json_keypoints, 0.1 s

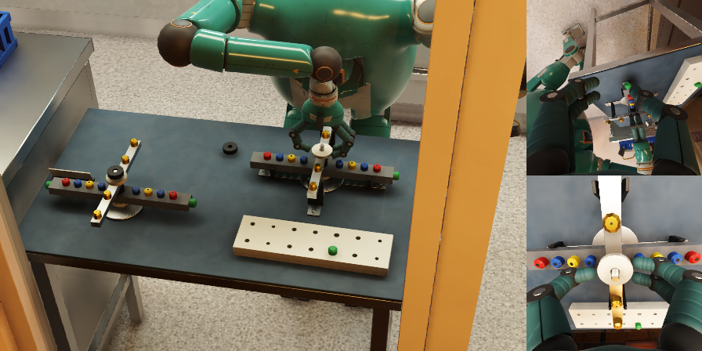R 392 16 80, 1 -2 -100, 1 100 -2, 47, tips 0 -33 130, 12 31 131, -12 31 131. L 375 299 122, -3 -47 -88, 94 -30 13, 42, tips 0 30 146, 12 -29 147, -12 -28 147. Base. Camera 1830 212 1303, -73 -17 -66, -19 98 -4
{"right": {"points": [390.9, 18.1, 199.7, 391.3, -17.0, 80.3, 392.3, 49.5, 79.2], "thumb": [0.0, -32.9, 129.7], "index": [11.5, 30.8, 130.8], "middle": [-11.5, 30.7, 130.9]}, "left": {"points": [378.6, 356.0, 227.7, 404.0, 289.8, 126.1, 345.9, 308.4, 118.0], "thumb": [0.0, 30.3, 145.7], "index": [11.5, -28.7, 146.6], "middle": [-11.5, -28.0, 147.0]}, "base": [0.0, 0.0, 0.000]}

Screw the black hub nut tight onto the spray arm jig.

{"right": {"points": [390.9, 18.1, 200.9, 391.3, -17.2, 81.4, 392.3, 49.7, 80.4], "thumb": [0.0, -32.6, 129.9], "index": [11.5, 31.1, 130.8], "middle": [-11.5, 31.0, 130.9]}, "left": {"points": [381.7, 336.4, 230.6, 407.7, 272.0, 127.9, 349.3, 290.7, 120.0], "thumb": [0.0, 30.3, 146.0], "index": [11.5, -28.6, 146.8], "middle": [-11.5, -28.1, 146.9]}}
